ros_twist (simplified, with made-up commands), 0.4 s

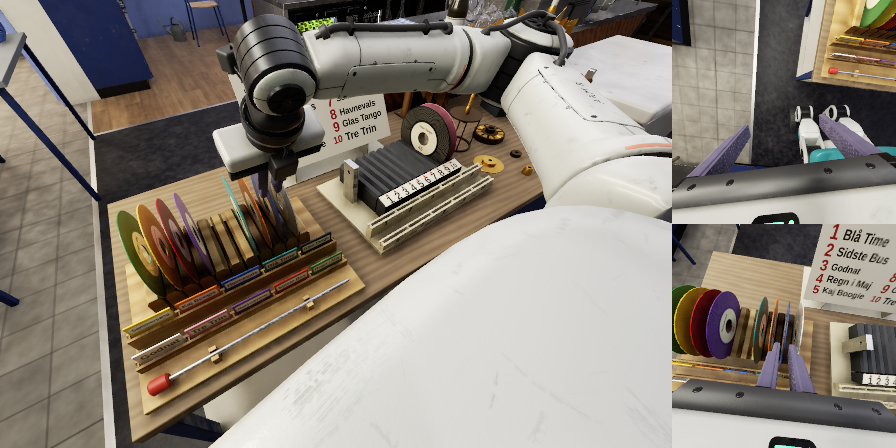R 486 -202 984, 47 -7 -88, -16 -99 0, 16. L 270 280 1062, 0 0 -100, 12 -99 0, 128. Base. Head -41 49. Camera 129 -51 1303, 50 -43 -75, -65 -76 0

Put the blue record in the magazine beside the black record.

right_twist: {linear: {x: 0.032, y: -0.005, z: -0.062}, angular: {x: 0.00, y: 0.00, z: 0.00}}
right_gripper: {position: 0.016}
left_twist: {linear: {x: 0.000, y: 0.000, z: 0.000}, angular: {x: 0.00, y: 0.00, z: 0.00}}
left_gripper: {position: 0.128}
cmd_vel: {linear: {x: 0.000, y: 0.000}, angular: {z: 0.000}}
head: {pan: 0.00, tilt: 0.00}
